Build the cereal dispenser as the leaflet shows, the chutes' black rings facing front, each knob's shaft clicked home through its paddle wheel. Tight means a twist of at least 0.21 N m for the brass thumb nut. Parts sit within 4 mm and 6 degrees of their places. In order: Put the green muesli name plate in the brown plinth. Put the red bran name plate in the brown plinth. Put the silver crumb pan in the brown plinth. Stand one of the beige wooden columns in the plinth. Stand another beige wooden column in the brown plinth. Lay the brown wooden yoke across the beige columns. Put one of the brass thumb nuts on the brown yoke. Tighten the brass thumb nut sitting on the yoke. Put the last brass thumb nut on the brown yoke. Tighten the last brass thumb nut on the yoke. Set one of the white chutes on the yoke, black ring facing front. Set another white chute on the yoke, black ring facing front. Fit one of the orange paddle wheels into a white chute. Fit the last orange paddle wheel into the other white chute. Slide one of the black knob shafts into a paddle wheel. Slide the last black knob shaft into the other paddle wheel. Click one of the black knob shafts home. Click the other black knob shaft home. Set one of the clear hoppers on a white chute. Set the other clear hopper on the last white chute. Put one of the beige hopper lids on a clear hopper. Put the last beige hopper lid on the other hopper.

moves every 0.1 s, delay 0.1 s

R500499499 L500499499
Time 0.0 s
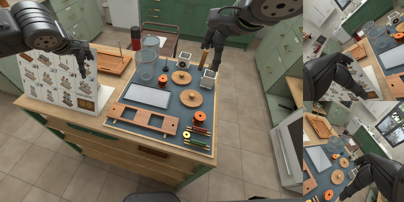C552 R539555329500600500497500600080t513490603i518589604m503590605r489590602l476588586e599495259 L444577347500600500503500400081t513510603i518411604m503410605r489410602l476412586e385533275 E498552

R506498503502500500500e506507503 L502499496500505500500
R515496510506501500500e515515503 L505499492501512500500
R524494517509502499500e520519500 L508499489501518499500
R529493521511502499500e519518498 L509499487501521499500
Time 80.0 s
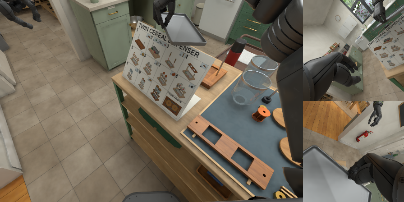C552 R511555376506598521400507497000t512534604i520542606m506544604r491536547l482535543e565527306 L413544356510593536453536420016t513475605i520447605m505446606r492466555l482467550e375538255 E498552

B513504491
B506502496
hold
B501500499
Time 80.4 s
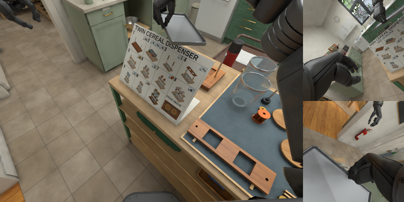C552 R511555376507598521400507497000t512534604i520542606m506544604r491536547l482535543e566527306 L413544356510593536453536420016t513475605i520447605m505446606r492466555l482467550e375538255 E498552

B502501498
B503501498
B503501498
B504502497
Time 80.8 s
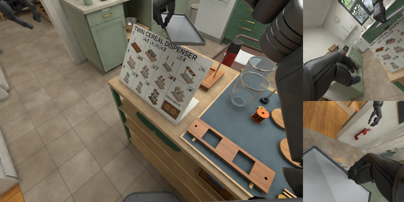C552 R511555377507598521400507497000t512534604i520542606m506544604r491536547l482535543e565527307 L413544357510593536453536420016t513475605i520447605m505446606r492466555l482467550e375538257 E498552

B505502496
B506502496
B507502495
Rt509543465i491474483 B507502495
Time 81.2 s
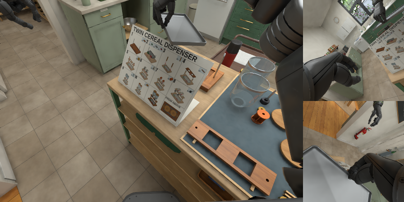C552 R511555377507598521400507497000t512534604i520542606m506544604r491536547l482535543e565527307 L413544356510593536453536420016t513475605i520447605m505446606r492466555l482467550e375538257 E498552

B508503494
R501499498 B508503494
B509503494
B509503494
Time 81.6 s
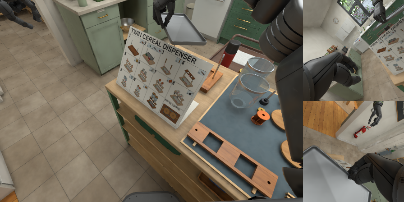C552 R511555377507598521400507497000t512533604i520542605m506544604r491536547l482535543e565527307 L413544356510593536453536420016t513475605i520447605m505446606r492466555l482467550e375538257 E498552

B509503493
B510503492
B510503492
B510503493
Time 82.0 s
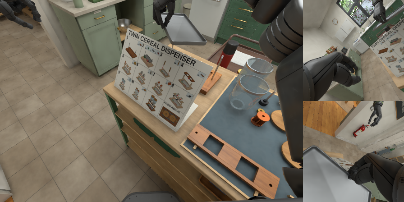C552 R511555377507598521400507497000t512533604i520542605m506544604r491536547l482535543e565527307 L413544356510593536453536420016t513475605i520447605m505446606r492466555l482467550e375538257 E498552

B510503493
B510504493
B510504493
B510503493
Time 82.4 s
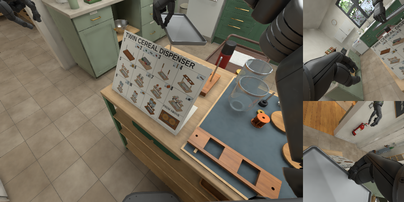C552 R511555377507598521400507497000t512533604i520542605m506544604r491536547l482535543e565527307 L413544356510593536453536420016t513475605i520447605m505446606r492466555l482467550e375538257 E498552

B510503493
B509503493
B508503493
B508503494
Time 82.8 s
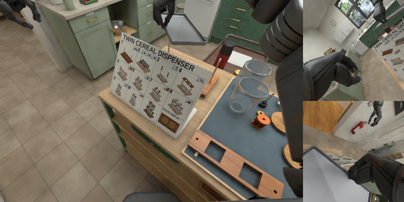C552 R511555377507598521400507497000t512533604i520542605m506544604r491536547l482535543e565527307 L413544356510593536453536420016t513475605i520447605m505446606r492466555l482467550e375538256 E498552

B508502495
B507502495
B506502495
B506502496
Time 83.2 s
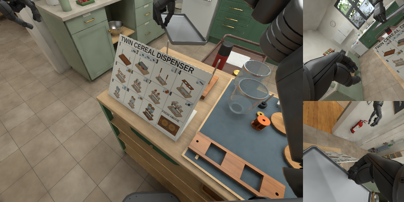C552 R511555377507598521400507497000t512533604i520542605m506544604r491536547l482535543e565527307 L413544356510593536453536420016t513475605i520447605m505446606r492466555l482467550e375538256 E498552

B505502496
B504502497
B503501498
B502500498
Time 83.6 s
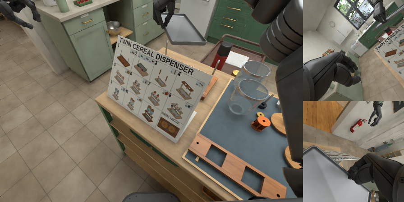C552 R511555377507598521400507497000t512533604i520542605m506544604r491536547l482535543e565527307 L413544356510593536453536420016t513475605i520447605m505446606r492466555l482467550e375538256 E498552

B501500499
hold
hold
hold
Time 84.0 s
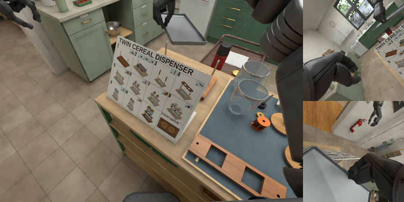C552 R511555377506598521400507497000t512533604i520542605m506544604r491536547l482535543e565527307 L413544356510593536453536420016t513475605i520447605m505446606r492466555l482467550e375538256 E498552

hold
hold
hold
hold
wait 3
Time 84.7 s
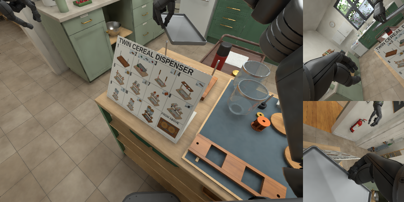C552 R511555377507598521400507497000t512533604i520542605m506544604r491536547l482535543e565527307 L413544356510593536453536420016t513475605i520447605m505446606r492466555l482467550e375538257 E498552

Rt510544464m498483489
hold
hold
hold
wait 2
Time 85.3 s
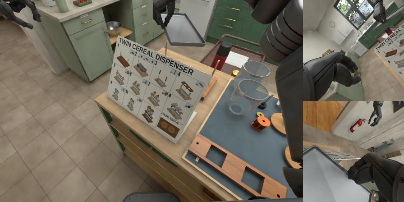C552 R511555377507598521400507497000t512534604i520542606m505544604r491536547l482535543e565527307 L413544356510593536453536420016t513475605i520447605m505446606r492466555l482467550e375538257 E498552

hold
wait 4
R517496494501507501500
R533493491501515502500
R547491487501521504500
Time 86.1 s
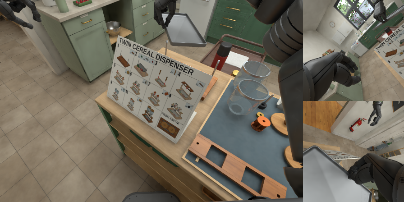C552 R515554376507597521400506504000t512534604i520542606m505544604r491536547l482535543e571527305 L413544356510593536453536420016t513475605i520447605m505446606r492466555l482467550e375538256 E498552

R553490485501523505500
R554489485501524505500e554494473
R552490486501524505500e549494471
R551489486501524504500e544495470
